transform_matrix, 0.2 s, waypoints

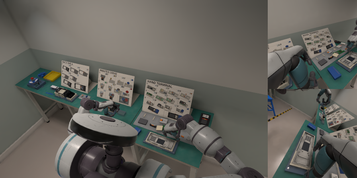R 590 -83 74, -1 -10 -99, 21 97 -10, 58, tips 22 3 154, 22 109 154, 8 54 93. L 551 370 188, 4 -40 -92, -96 25 -15, 14, tips 24 -34 133, 26 -82 135, 9 -54 93. Base. Camera -170 -356 1259, 63 44 -64, 47 -87 -13
right matrix: -0.979 0.205 -0.008 0.590 0.205 0.973 -0.104 -0.083 -0.014 -0.104 -0.995 0.074; gripper: 0.058; thumb: 0.022 0.003 0.154; index: 0.022 0.109 0.154; middle: 0.008 0.054 0.093
left matrix: -0.285 -0.958 0.038 0.551 -0.883 0.246 -0.400 0.370 0.374 -0.148 -0.916 0.188; gripper: 0.014; thumb: 0.024 -0.034 0.133; index: 0.026 -0.082 0.135; middle: 0.009 -0.054 0.093
base: 0.000 0.000 0.000

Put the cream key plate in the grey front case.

right matrix: -0.912 0.384 -0.146 0.605 0.392 0.919 -0.032 -0.062 0.122 -0.086 -0.989 0.078; gripper: 0.053; thumb: 0.022 0.006 0.153; index: 0.022 0.101 0.154; middle: 0.009 0.054 0.094
left matrix: -0.285 -0.958 0.039 0.551 -0.882 0.246 -0.401 0.370 0.375 -0.148 -0.915 0.188; thumb: 0.025 -0.035 0.133; index: 0.026 -0.083 0.135; middle: 0.009 -0.054 0.092
